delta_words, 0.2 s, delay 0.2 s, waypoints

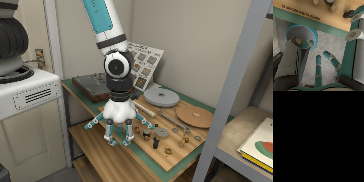R -27 360 417, 4 100 2, 5 1 -100, 39, tips 0 -35 146, 113 -36 129, 14 19 147, -14 19 147, -113 -36 129. Base. Camera 436, 3 41 91, 100 -8 0

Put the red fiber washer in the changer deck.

R right 15 down 1 away 36 tipnear 1 ccw 28 tipright 1 close 21t500518500i499500501m495494499r505494499l501500501 B500500500
